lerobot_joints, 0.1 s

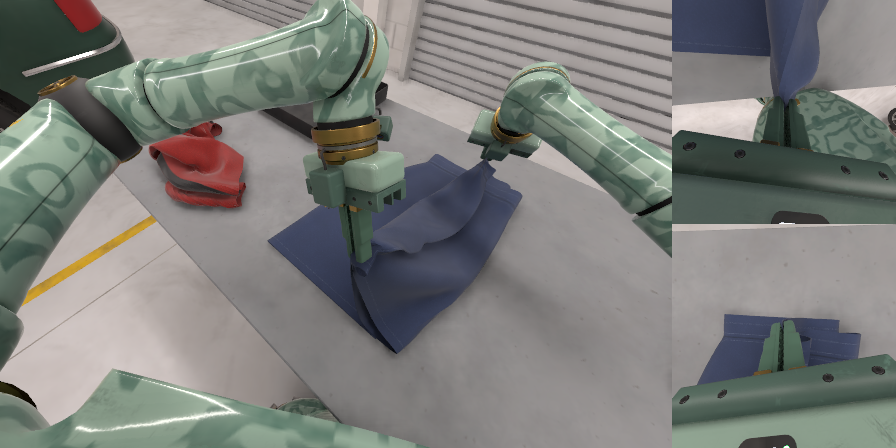R joints 82 29 -67 77 73 -99 89, 698 -222 888, 49 -15 -86, -27 -96 1, 3. L joints 94 24 -73 112 150 -112 94, 347 20 980, -42 -22 -88, -46 -78 42, 4. Torso joints 246. Base. Head 12 54. Camera 177 15 1270, 57 12 -81, 20 -98 0
{"right_j1.pos": 81.7, "right_j2.pos": 28.5, "right_j3.pos": -66.7, "right_j4.pos": 76.6, "right_j5.pos": 73.2, "right_j6.pos": -98.8, "right_j7.pos": 88.7, "right_grip.pos": 2, "left_j1.pos": 93.7, "left_j2.pos": 23.8, "left_j3.pos": -73.5, "left_j4.pos": 111.7, "left_j5.pos": 150.3, "left_j6.pos": -112.4, "left_j7.pos": 93.6, "left_grip.pos": 3, "t1.pos": 246.1, "forward.pos": 0.0, "left.pos": 0.0, "turn_left.pos": 0.0, "pan.pos": 11.6, "tilt.pos": 54.4}

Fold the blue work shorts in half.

{"right_j1.pos": 80.9, "right_j2.pos": 31.4, "right_j3.pos": -66.3, "right_j4.pos": 79.7, "right_j5.pos": 73.8, "right_j6.pos": -99.2, "right_j7.pos": 88.9, "right_grip.pos": 0, "left_j1.pos": 93.7, "left_j2.pos": 21.6, "left_j3.pos": -73.8, "left_j4.pos": 112.1, "left_j5.pos": 148.8, "left_j6.pos": -110.6, "left_j7.pos": 95.0, "left_grip.pos": 0, "t1.pos": 246.1, "forward.pos": 7.3, "left.pos": 12.5, "turn_left.pos": 0.0, "pan.pos": 11.5, "tilt.pos": 54.4}
